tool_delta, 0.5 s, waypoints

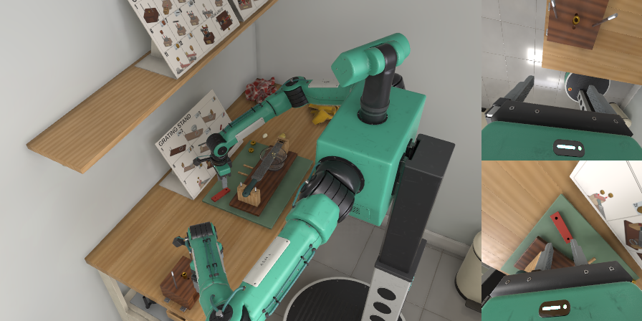R -154 1387 1312, 1 100 1, -41 -1 91, 37. L -170 1282 804, 1 100 0, 51 0 86, 110. Base. Camera 1483, -4 69 72, 100 6 0

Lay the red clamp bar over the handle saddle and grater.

R512506542500500463500 L500500500 B500500500
